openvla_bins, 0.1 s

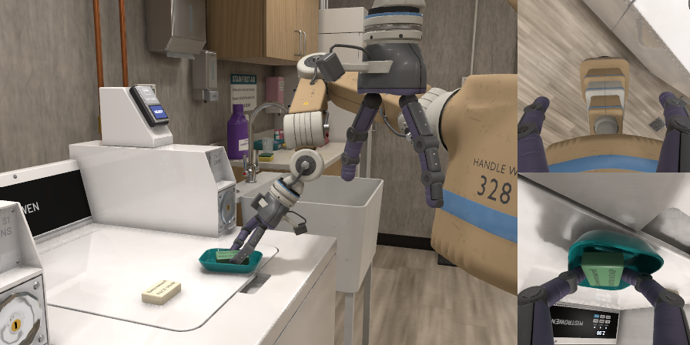R -49 168 993, -62 77 13, 7 22 -97, 38, tips 0 -28 145, 0 27 146. L 143 9 542, 0 98 18, -40 -16 90, 126, tips 0 75 146, 0 -74 147. Camera 1286, 0 -98 -18

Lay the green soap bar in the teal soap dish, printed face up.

128 127 127 128 128 128 87 128 126 128 128 130 128 128 128 128 128 128 128 255 128 128 128 128 128 128
